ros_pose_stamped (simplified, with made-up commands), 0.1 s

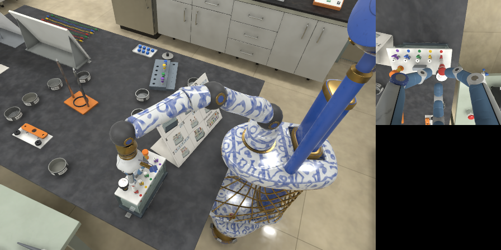R 583 292 1091, 1 0 -100, 78 63 1, 28, tips 0 -22 147, 19 11 147, -19 11 147. Base. Camera 394 714 1924, 1 -63 -78, -100 -5 4
pose: {position: {x: 0.5833, y: 0.2922, z: 1.0910}, orientation: {x: 0.430, y: 0.903, z: 0.002, w: 0.003}}
gripper: {position: 0.0279}
thumb: {thumb_x: 0.0000, thumb_y: -0.0220, thumb_z: 0.1467}
index: {index_x: 0.0191, index_y: 0.0111, index_z: 0.1465}
middle: {middle_x: -0.0188, middle_y: 0.0110, middle_z: 0.1468}
base: {forward: 0.0000, left: 0.0000, turn_left: 0.000}

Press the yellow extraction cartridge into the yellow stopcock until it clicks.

pose: {position: {x: 0.5831, y: 0.2924, z: 1.0911}, orientation: {x: 0.430, y: 0.903, z: 0.002, w: 0.003}}
gripper: {position: 0.0277}
thumb: {thumb_x: 0.0000, thumb_y: -0.0212, thumb_z: 0.1468}
index: {index_x: 0.0189, index_y: 0.0105, index_z: 0.1469}
middle: {middle_x: -0.0185, middle_y: 0.0108, middle_z: 0.1473}
base: {forward: -0.0137, left: -0.0122, turn_left: 0.000}
